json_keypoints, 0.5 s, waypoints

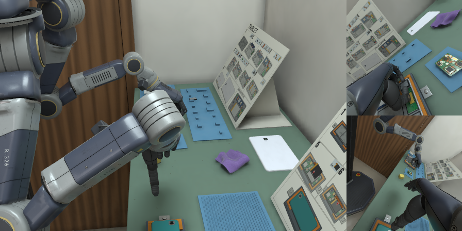R 318 -185 115, 0 9 -100, 3 100 9, 96, tips 15 -12 123, 21 106 124, 4 106 125, -13 107 122, -28 104 102. L 384 255 15, 3 0 -100, -100 0 -3, 6, tips 18 -32 106, 18 -61 108, 7 -45 62, -10 -42 56, -22 -42 51. Base. Camera 324 -816 559, 5 90 -44, 100 -7 -3
{"right": {"points": [318.3, -195.7, 234.2, 316.7, -243.0, 109.6, 319.8, -127.5, 119.8], "thumb": [15.0, -12.3, 123.0], "index": [21.1, 105.7, 124.2], "middle": [3.8, 106.1, 125.1], "ring": [-12.5, 106.7, 121.6], "little": [-28.1, 104.4, 102.2]}, "left": {"points": [380.8, 254.3, 134.5, 370.9, 254.5, 14.2, 396.6, 254.6, 14.8], "thumb": [18.1, -32.1, 106.3], "index": [18.2, -60.8, 108.1], "middle": [6.7, -44.9, 62.4], "ring": [-10.4, -42.0, 56.3], "little": [-21.8, -41.7, 51.3]}, "base": [0.0, 0.0, 0.000]}

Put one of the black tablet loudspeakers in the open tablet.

{"right": {"points": [318.4, -195.7, 234.2, 316.9, -242.9, 109.5, 320.0, -127.4, 119.7], "thumb": [14.9, -12.0, 123.1], "index": [21.1, 105.6, 124.3], "middle": [3.8, 106.2, 125.0], "ring": [-12.6, 106.7, 121.6]}, "left": {"points": [380.7, 254.3, 134.6, 368.8, 254.5, 14.2, 398.6, 254.6, 15.0], "thumb": [18.2, -28.9, 106.3], "index": [18.3, -63.8, 108.0], "ring": [-10.6, -42.3, 56.0], "little": [-21.4, -41.6, 51.3]}}
